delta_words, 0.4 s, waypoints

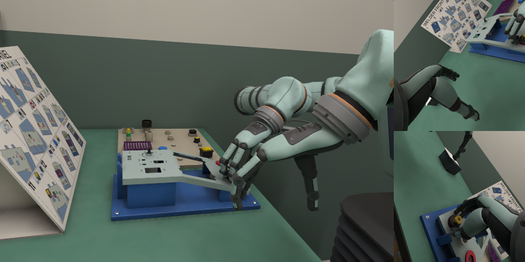R 97 249 531, -24 97 -6, -75 -23 -62, 28, tips 7 21 104, 22 61 105, 5 61 105. L 114 190 332, 0 100 0, 100 0 -2, 81, tips 13 10 103, 17 -88 105, 3 -88 105. Base. Camera 294, 2 29 96, 100 -7 0

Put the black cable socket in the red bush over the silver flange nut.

R right 4 up 16 away 2 open 1t504497500i500499500m501498500 L right 0t500501500i500500500m500500500 B500500500
